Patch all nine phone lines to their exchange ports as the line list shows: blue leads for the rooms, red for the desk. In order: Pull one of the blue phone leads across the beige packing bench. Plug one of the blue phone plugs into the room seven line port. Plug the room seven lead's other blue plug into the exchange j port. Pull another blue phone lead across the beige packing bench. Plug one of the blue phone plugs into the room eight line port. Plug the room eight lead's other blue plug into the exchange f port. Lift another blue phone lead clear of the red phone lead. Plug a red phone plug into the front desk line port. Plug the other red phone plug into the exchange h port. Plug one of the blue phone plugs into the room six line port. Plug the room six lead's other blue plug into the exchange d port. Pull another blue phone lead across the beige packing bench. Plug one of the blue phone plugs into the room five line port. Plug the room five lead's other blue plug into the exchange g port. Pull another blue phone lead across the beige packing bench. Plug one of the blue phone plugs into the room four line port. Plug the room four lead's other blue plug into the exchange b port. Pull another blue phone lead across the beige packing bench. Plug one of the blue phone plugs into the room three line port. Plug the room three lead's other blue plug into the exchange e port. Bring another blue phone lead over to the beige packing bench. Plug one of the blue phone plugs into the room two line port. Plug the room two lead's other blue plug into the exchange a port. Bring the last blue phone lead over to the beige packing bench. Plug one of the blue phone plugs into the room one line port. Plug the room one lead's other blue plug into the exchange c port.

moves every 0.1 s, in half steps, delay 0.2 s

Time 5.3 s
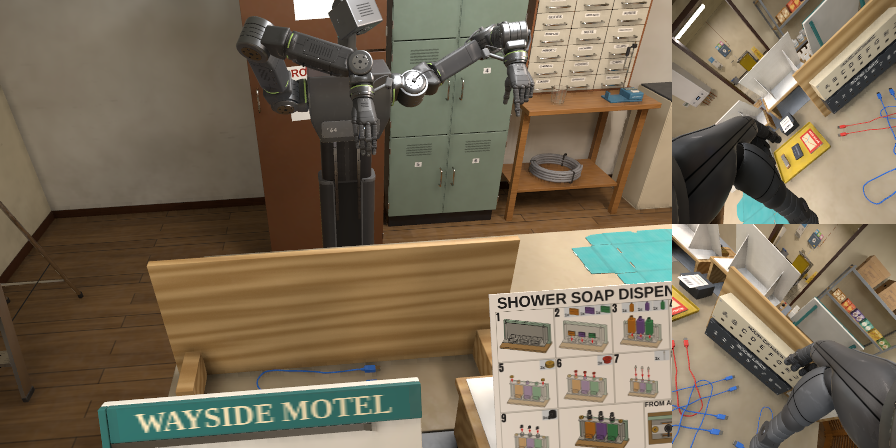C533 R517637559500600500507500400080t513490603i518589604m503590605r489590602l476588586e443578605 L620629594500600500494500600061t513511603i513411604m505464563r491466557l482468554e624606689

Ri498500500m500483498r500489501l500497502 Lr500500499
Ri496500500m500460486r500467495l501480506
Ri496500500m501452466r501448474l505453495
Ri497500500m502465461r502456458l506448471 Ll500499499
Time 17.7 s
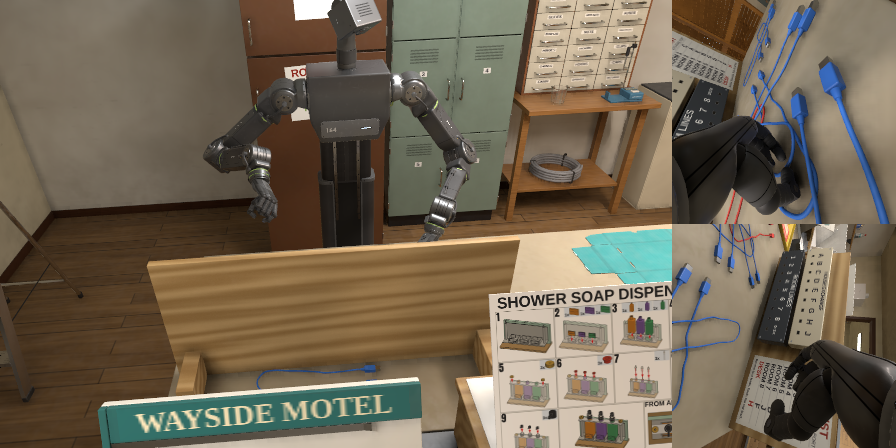C533 R436692556457568441580500441016t514519591i514559591m505537563r492534556l482533551e393684651 L562754573516594470588500548000t515470589i516452590m505464561r492466554l482467549e604696662

hold
Li499498501
Lt500501500
L502502500t500496500i500502501
Lt500495500i500504500
Li500505500
Lt500497500i501505500
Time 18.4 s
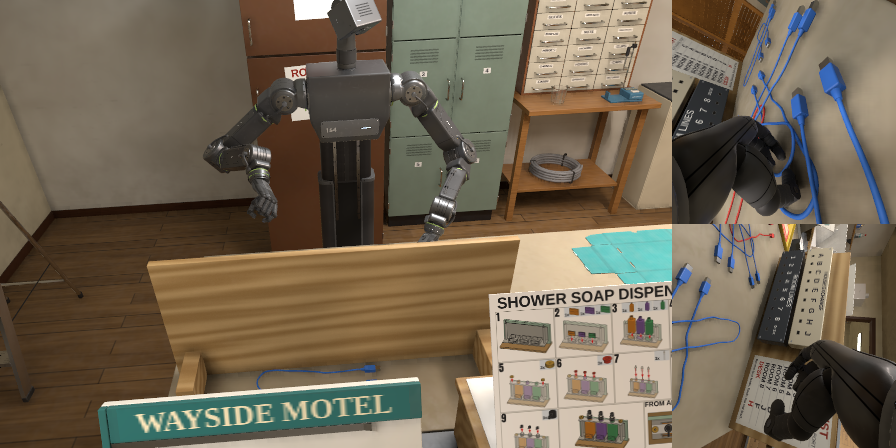C533 R436692556457568441580500441016t514519591i514559591m505537563r492534556l482533551e393684651 L562754573516594470588500548004t514472590i515448591m505464562r492466555l482467550e604696662

Lt500498500i500504501
Lt500498500i500504501
Lt500497500i500504500
L500504502t500496500i501505500
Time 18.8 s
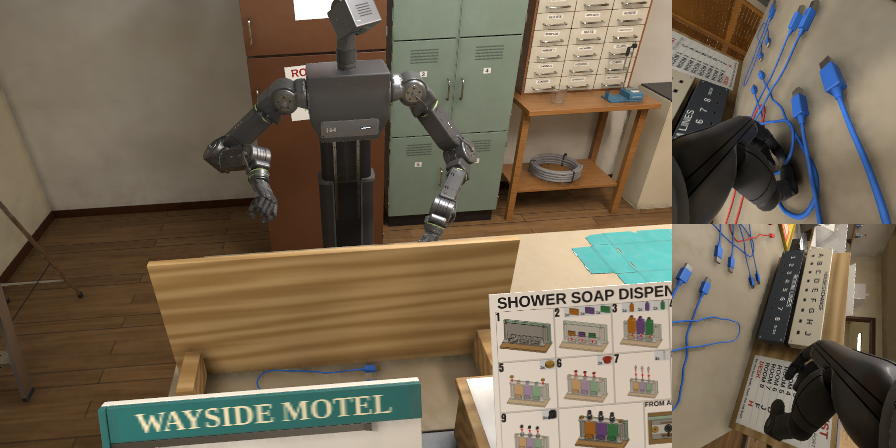C533 R436692556457568441580500441016t514519591i514559591m505537563r492534556l482533551e393684651 L562754573516594470588500548000t514469591i516454591m505464562r492466555l482467550e604696662

Lt500495499i501505499
L502504502t500499499i500501500
L502504502t502490494i502509494m500500499r500500499l500500499
L502502502t503482488i504516488m500500497r500500497l501500498
Lt504478484i505520484
Lm500500497l501500498
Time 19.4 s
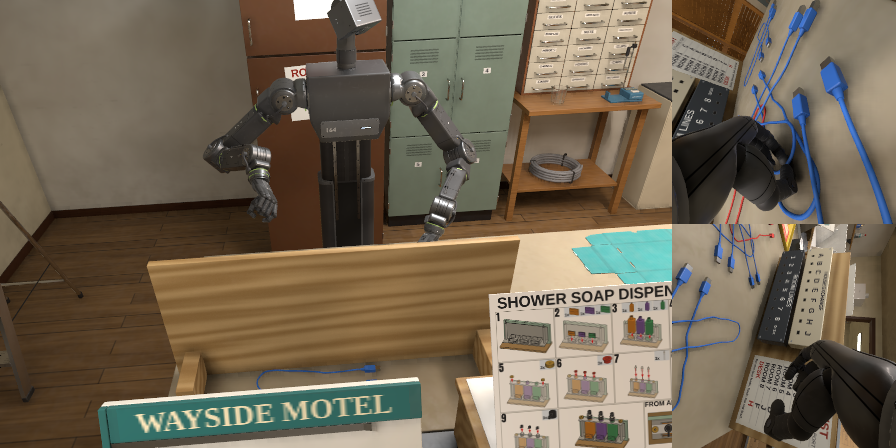C533 R436692556457568441580500441016t514519591i514559591m505537563r492534556l482533551e393684651 L562754573516594470588500548000t514468591i516455591m505464562r492466555l482467550e604696661

Lm500500497r500500498l501500498
Lr500500498
Lm500500497r500500498l500500498
Lr500500498l500500498
L500496502m500500497r500500498
L500488502r500500498l500500498
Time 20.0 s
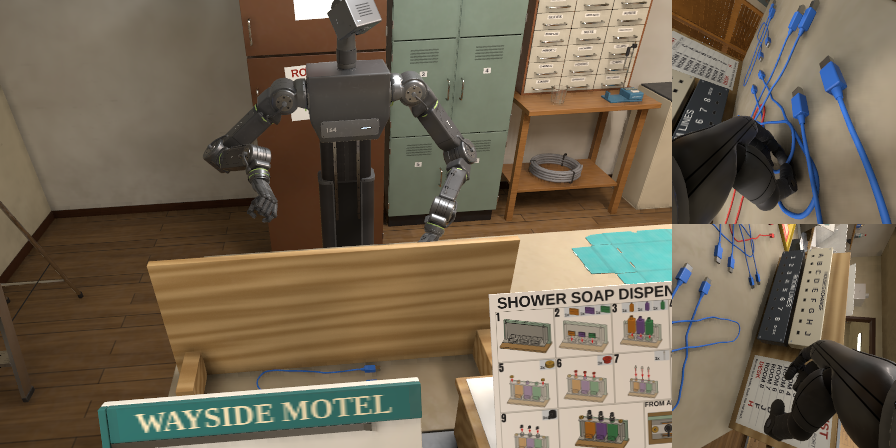C533 R436692556457568441580500441016t514519591i514559591m505537563r492534556l482533551e393684651 L562754573516594470588500548000t515467590i516456591m505464556r492466550l483467546e604696661

L500474502r500499498
L500450498500498502500t503482488i504516489m500499498l500499498
L501424492497494506500t502487492i503512493r500499498
L503402476493484511500t501489494i502510494r499499499
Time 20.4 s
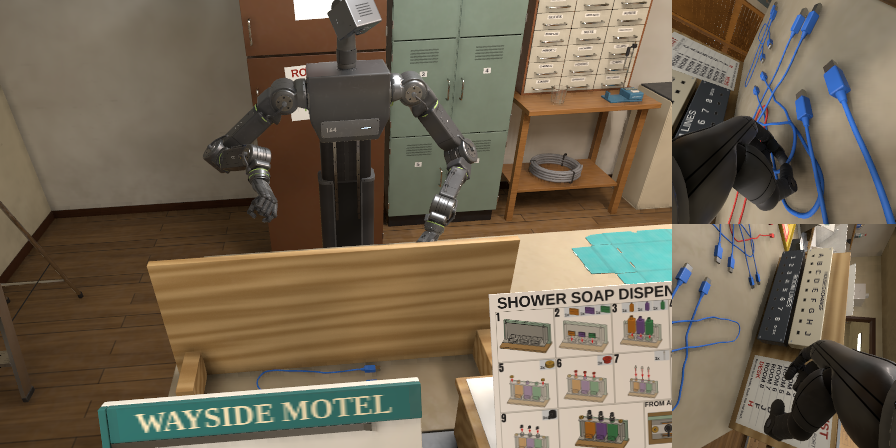C533 R436692556457568441580500441016t514519591i514559591m505537563r492534556l482533551e393684651 L562750573516594470588500548000t515467591i516456591m506463554r492466548l482467544e605696662

L503386462488474519500t502487492i503512492m500499499l500499499
L502378450483466524500t502484490i503514490r499499500
L503374444481464526500t503482488i504516488r500499500l500499500e477518489
L503374442481462526500t503481487i504517487
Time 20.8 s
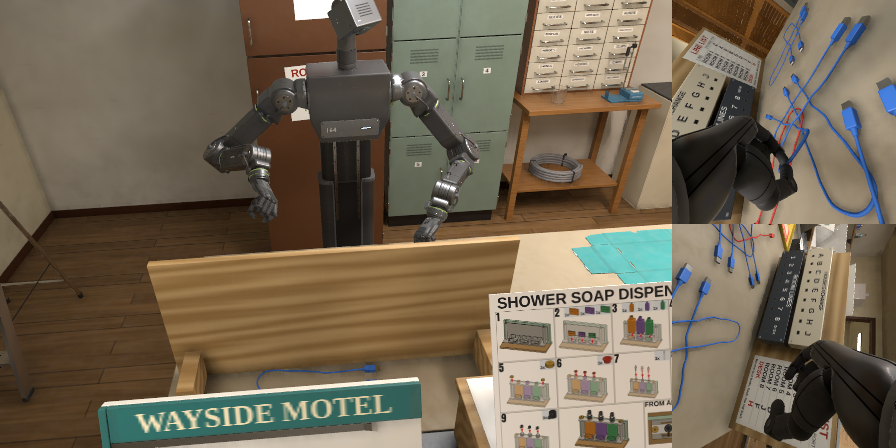C533 R436692556457568441580500441016t514519591i514559591m505537563r492534556l482533551e393684651 L562732567512593466580511558000t515468591i516456592m506462552r491465547l482466543e607694661

L503374442481460526500t504479485i505519485m500500501
L503374444480460528500t504478484i505519484
L503374444480460528500
L503376444481462526500
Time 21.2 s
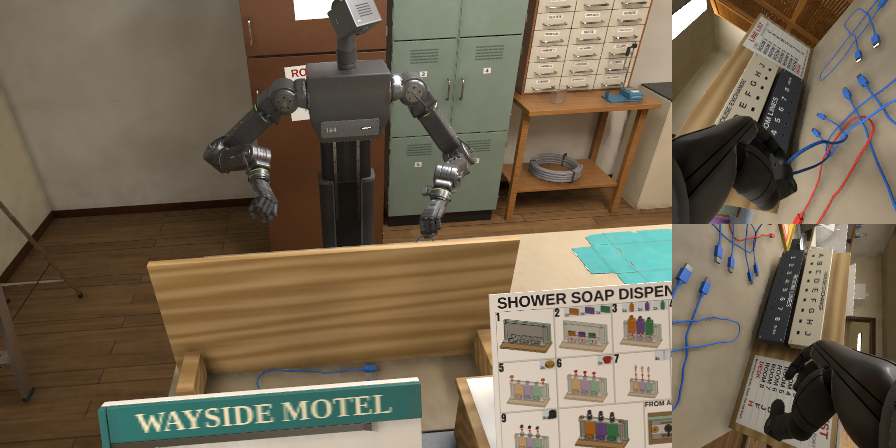C533 R436692556457568441580500441016t514519591i514559591m505537563r492534556l482533551e393684651 L562710556506590458562530573000t514467591i516456592m506462553r492464547l482465543e601699657

L503378444481462526500
L503380446481462526500e435516425
L503382448481462526500
L503382448481462524500
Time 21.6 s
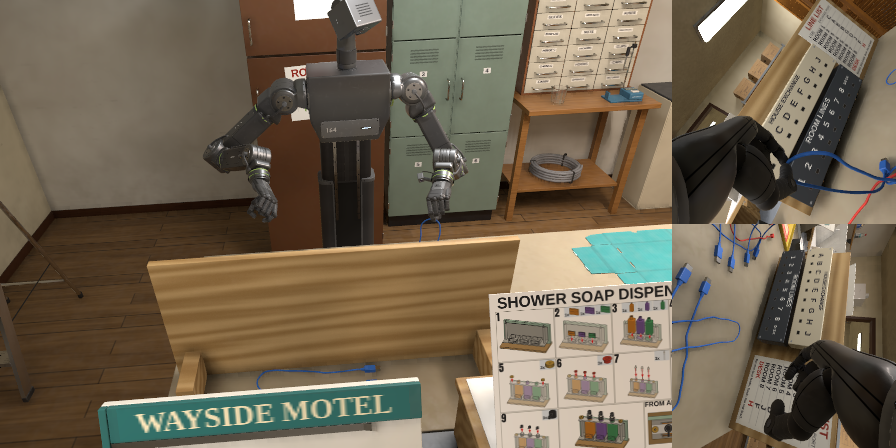C533 R436692556457568441580500441016t514519591i514559591m505537563r492534556l482533551e393684651 L563689546502586449538546580000t514467591i516456592m506462553r492464547l482465543e592702645

L501384448481462524500
L500388450481464524500
L500396454483468522500e454472418
L501416464486474516500e480468435
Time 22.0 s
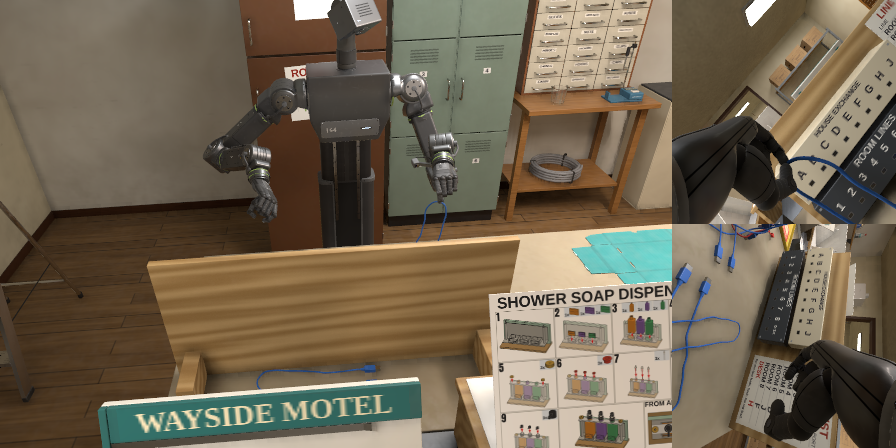C533 R436692556457568441580500441016t514519591i514559591m505537563r492534556l482533551e393684651 L563669536502580441512559580000t514467591i516456592m506462553r492464547l482465543e581701630

L501442476491482511500e494474455
L503468490493490507500
L502486498
hold
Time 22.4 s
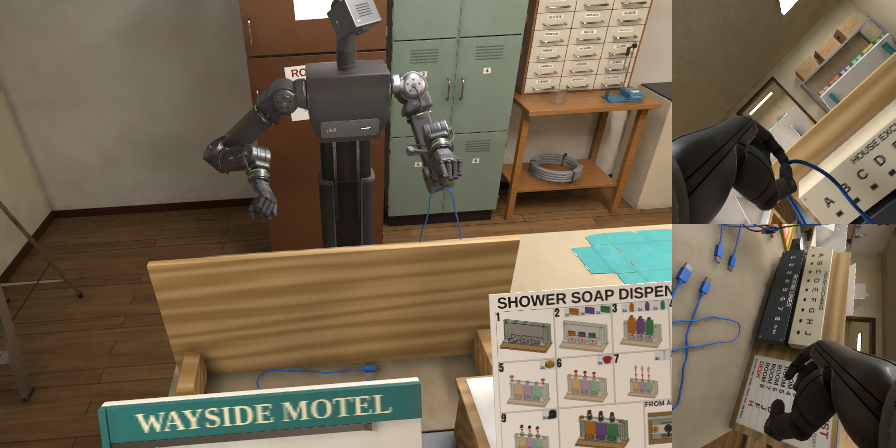C533 R436692556457568441580500441016t514519591i514559591m505537563r492534556l482533551e393684651 L563657530503577436497564577000t514467591i516456592m506462553r492464547l482465543e578696621

hold
hold
hold
hold
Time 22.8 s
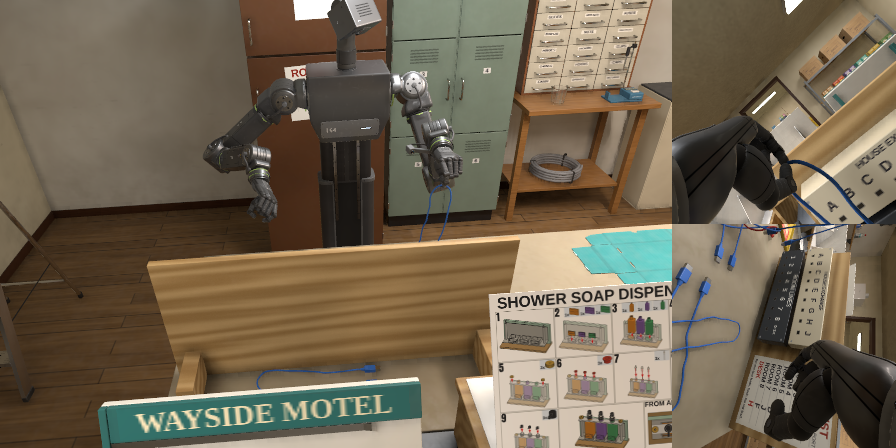C533 R436692556457568441580500441016t514519591i514559591m505537563r492534556l482533551e393684651 L563657530503576435496565576000t514467591i516456592m506462553r492464547l482465543e578696621

hold
hold
hold
hold
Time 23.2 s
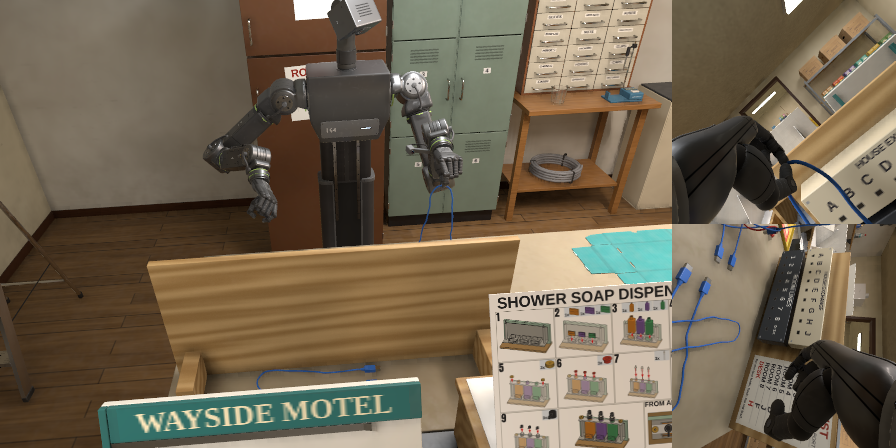C533 R436692556457568441580500441016t514519591i514559591m505537563r492534556l482533551e393684651 L563657530503576435496565576000t514467591i516456592m506462553r492464547l482465543e578696621

hold
hold
hold
hold
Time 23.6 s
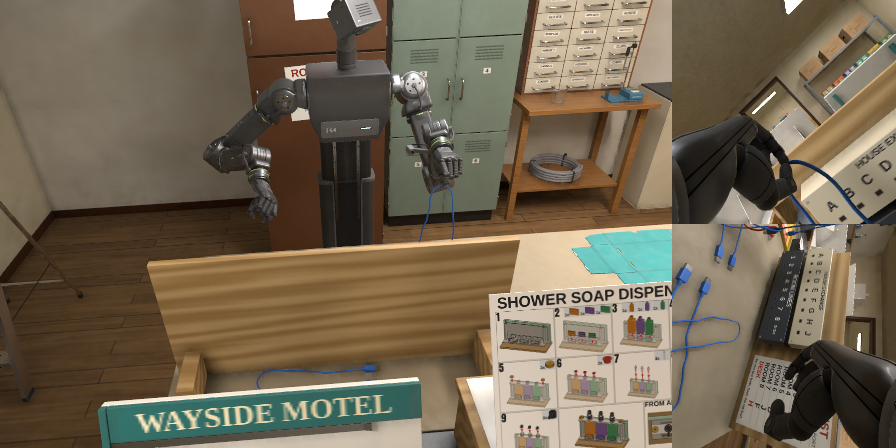C533 R436692556457568441580500441016t514519591i514559591m505537563r492534556l482533551e393684651 L563657530503576435496565576000t514467591i516456592m506462553r492464547l482465543e578696621

hold
hold
hold
hold
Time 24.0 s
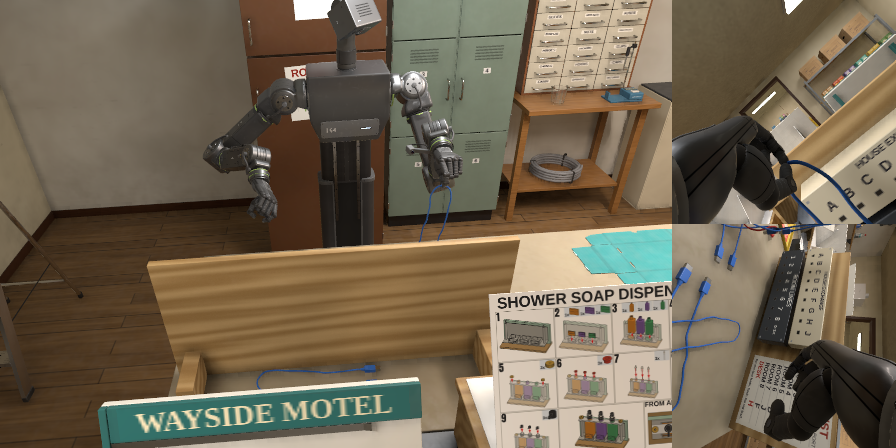C533 R436692556457568441580500441016t514519591i514559591m505537563r492534556l482533551e393684651 L563657530503576435496565576000t514467591i516456592m506462553r492464547l482465543e578696621

hold
hold
hold
hold
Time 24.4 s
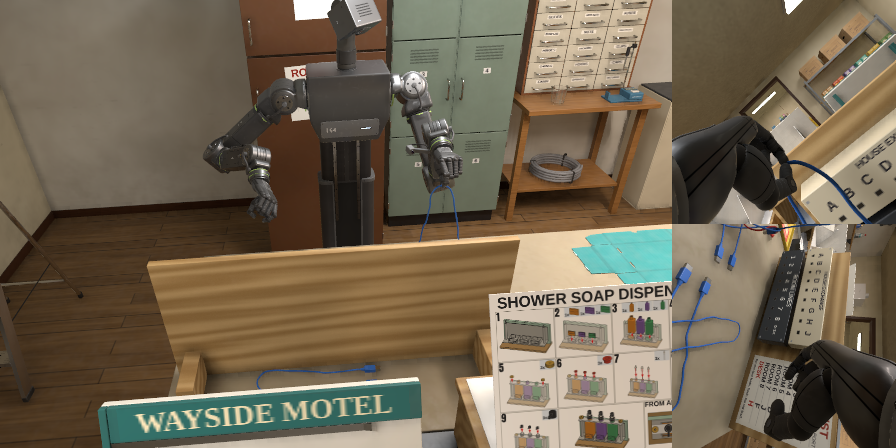C533 R436692556457568441580500441016t514519591i514559591m505537563r492534556l482533551e393684651 L563657530503576435496565576000t514467591i516456592m506462553r492464547l482465543e578696621

hold
hold
hold
hold
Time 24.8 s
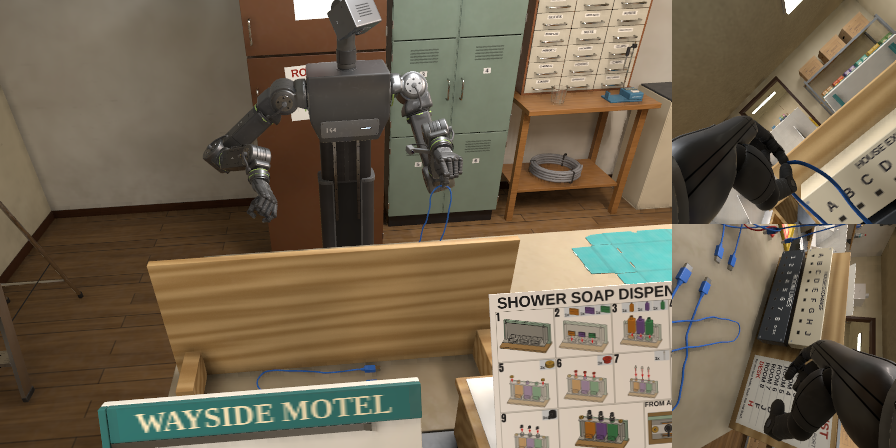C533 R436692556457568441580500441016t514519591i514559591m505537563r492534556l482533551e393684651 L563657530503576435496565576000t514467591i516456592m506462553r492464547l482465543e578696621

hold
hold
hold
hold
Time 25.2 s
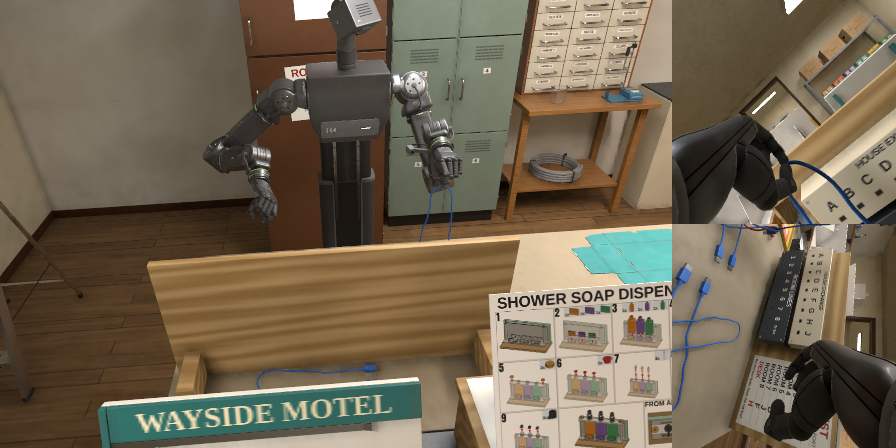C533 R436692556457568441580500441016t514519591i514559591m505537563r492534556l482533551e393684651 L563657530503576435496565576000t514467591i516456592m506462553r492464547l482465543e578696621

hold
hold
hold
hold
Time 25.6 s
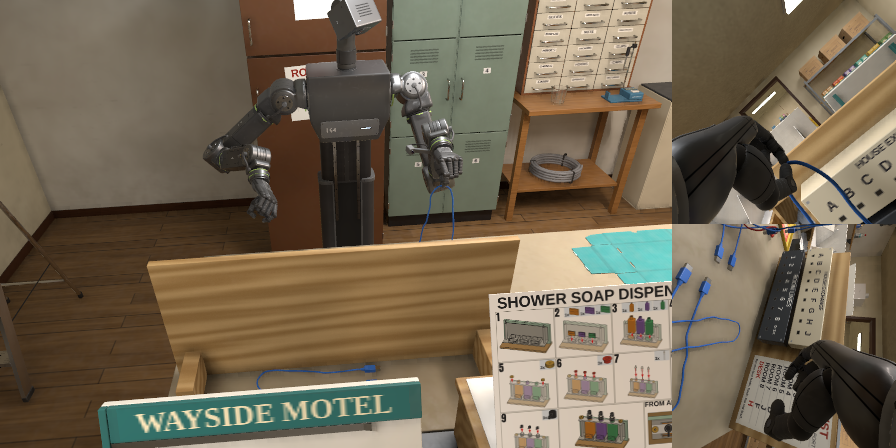C533 R436692556457568441580500441016t514519591i514559591m505537563r492534556l482533551e393684651 L563657530503576435496565576000t514467591i516456592m506462553r492464547l482465543e578696621

hold
hold
hold
hold
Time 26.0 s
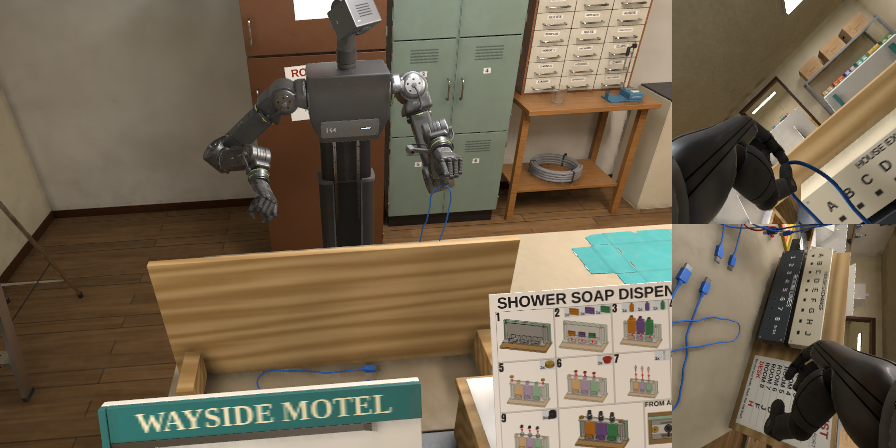C533 R436692556457568441580500441016t514519591i514559591m505537563r492534556l482533551e393684651 L563657530503576435496565576000t514467591i516456592m506462553r492464547l482465543e578696621

hold
hold
hold
hold
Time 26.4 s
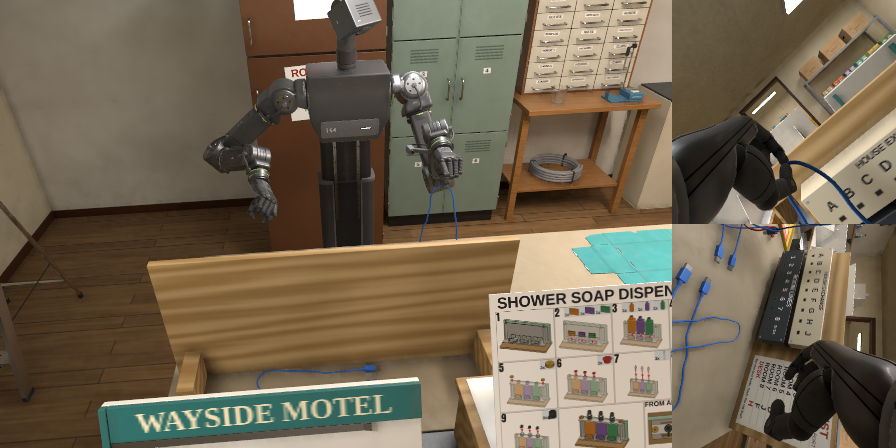C533 R436692556457568441580500441016t514519591i514559591m505537563r492534556l482533551e393684651 L563657530503576435496565576000t514467591i516456592m506462553r492464547l482465543e578696621

hold
hold
hold
hold
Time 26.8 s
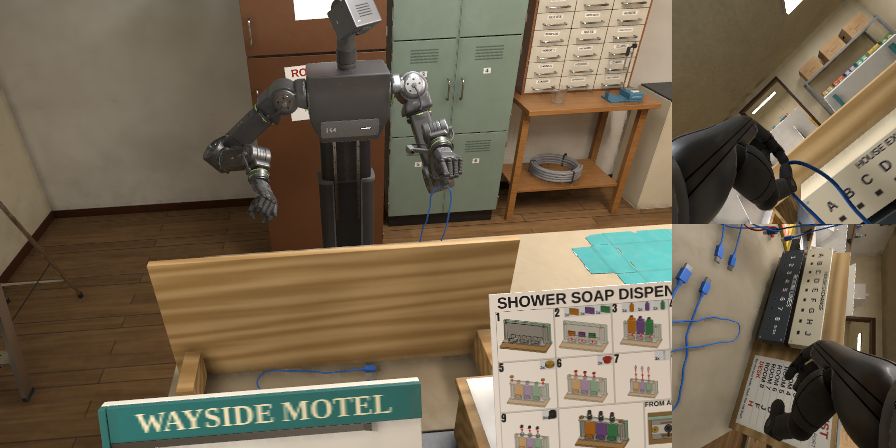C533 R436692556457568441580500441016t514519591i514559591m505537563r492534556l482533551e393684651 L563657530503576435496565576000t514467591i516456592m506462553r492464547l482465543e578696621

hold
hold
hold
hold
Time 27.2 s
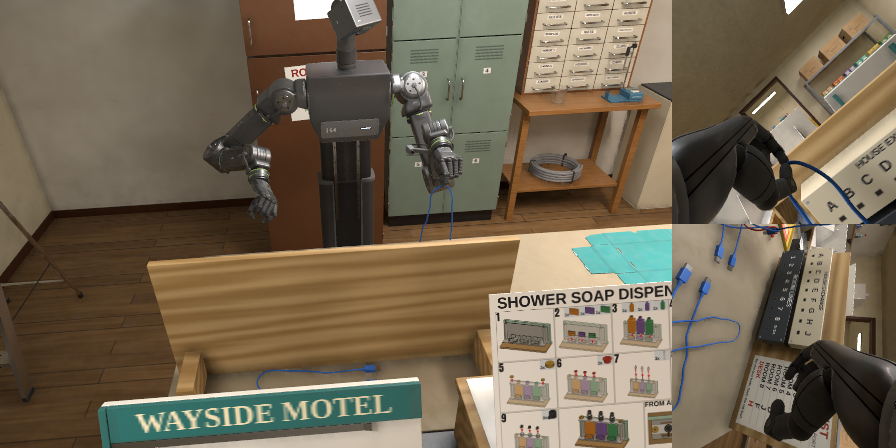C533 R436692556457568441580500441016t514519591i514559591m505537563r492534556l482533551e393684651 L563657530503576435496565576000t514467591i516456592m506462553r492464547l482465543e578696621

hold
hold
hold
hold
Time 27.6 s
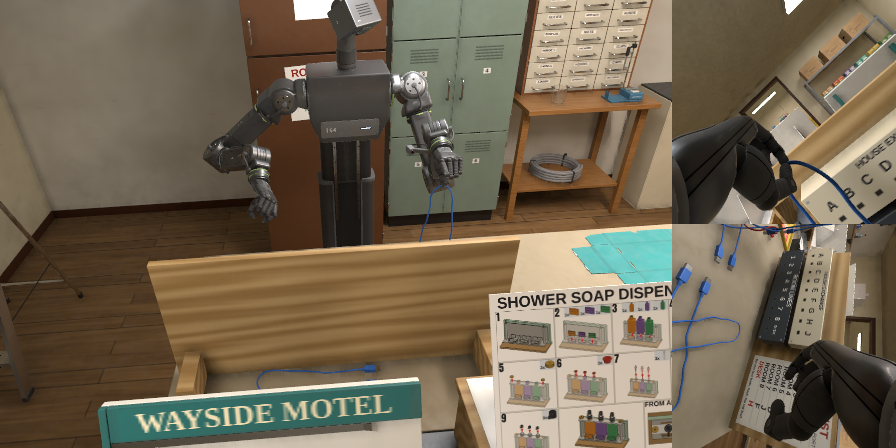C533 R436692556457568441580500441016t514519591i514559591m505537563r492534556l482533551e393684651 L563657530503576435496565576000t514467591i516456592m506462553r492464547l482465543e578696621

hold
hold
hold
hold
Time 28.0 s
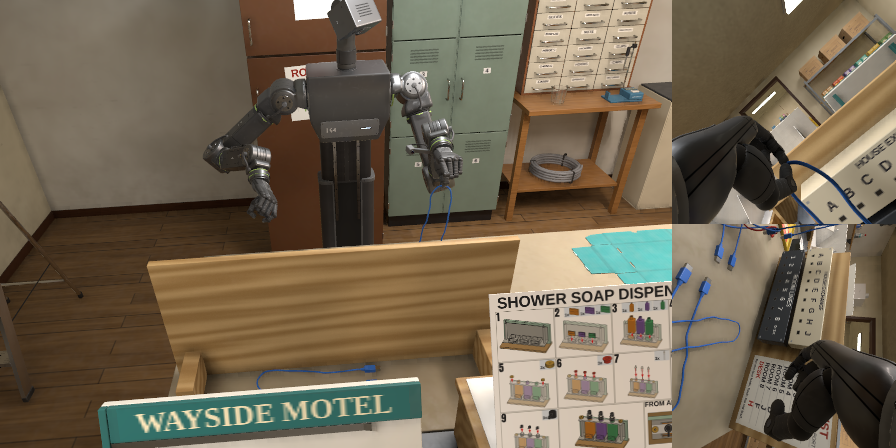C533 R436692556457568441580500441016t514519591i514559591m505537563r492534556l482533551e393684651 L563657530503576435496565576000t514467591i516456592m506462553r492464547l482465543e578696621

hold
hold
hold
hold
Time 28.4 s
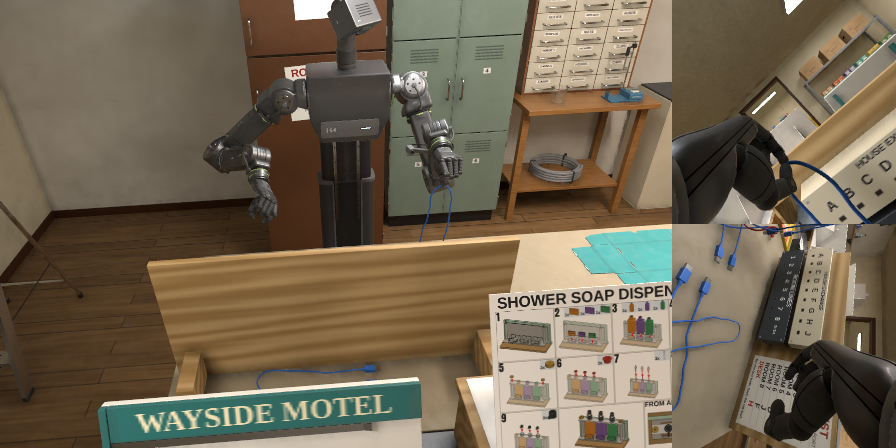C533 R436692556457568441580500441016t514519591i514559591m505537563r492534556l482533551e393684651 L563657530503576435496565576000t514467591i516456592m506462553r492464547l482465543e578696621

hold
hold
hold
hold
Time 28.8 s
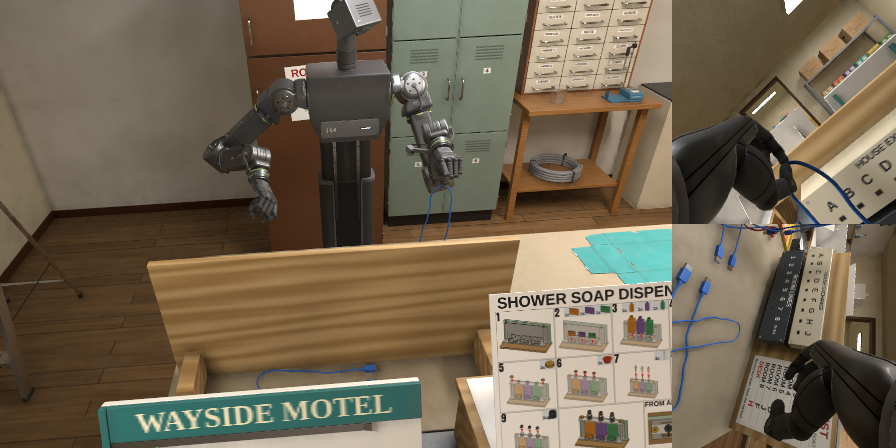C533 R436692556457568441580500441016t514519591i514559591m505537563r492534556l482533551e393684651 L563657530503576435496565576000t514467591i516456592m506462553r492464547l482465543e578696621

hold
hold
hold
hold
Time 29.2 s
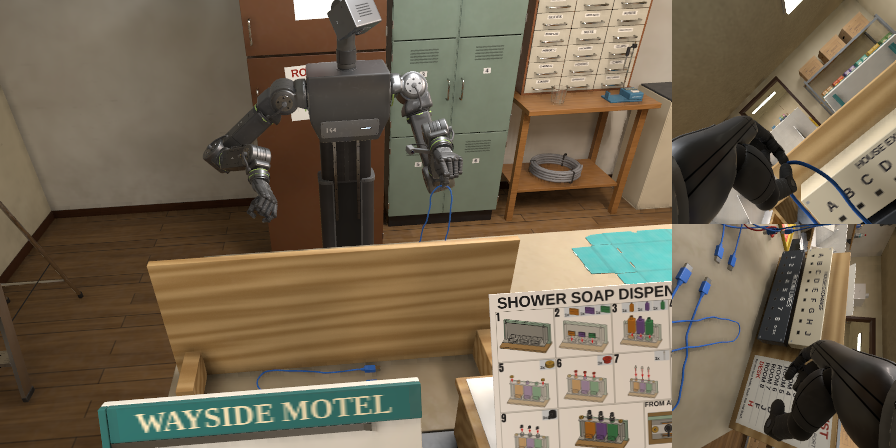C533 R436692556457568441580500441016t514519591i514559591m505537563r492534556l482533551e393684651 L563657530503576435496565576000t514467591i516456592m506462553r492464547l482465543e578696621

hold
hold
hold
hold
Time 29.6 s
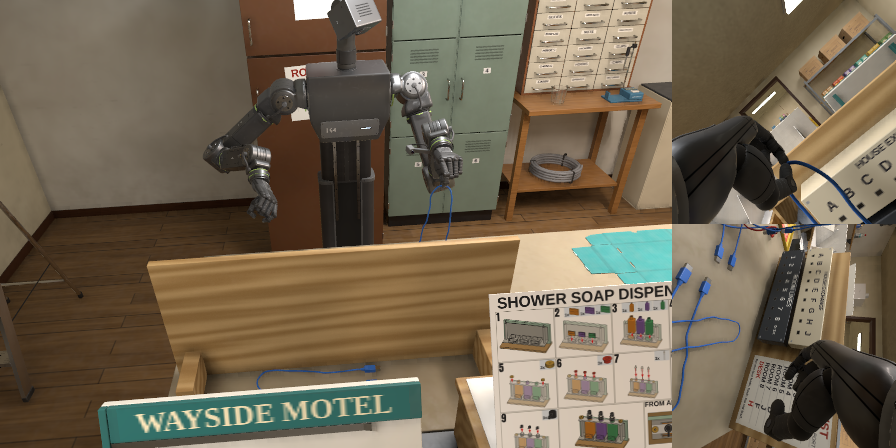C533 R436692556457568441580500441016t514519591i514559591m505537563r492534556l482533551e393684651 L563657530503576435496565576000t514467591i516456592m506462553r492464547l482465543e578696621

hold
hold
hold
hold
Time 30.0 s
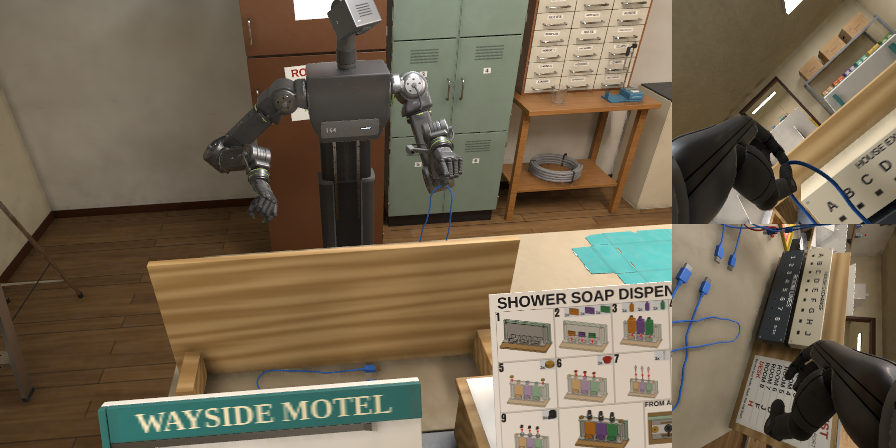C533 R436692556457568441580500441016t514519591i514559591m505537563r492534556l482533551e393684651 L563657530503576435496565576000t514467591i516456592m506462553r492464547l482465543e578696621

hold
L504528502
L504542502
L504492502
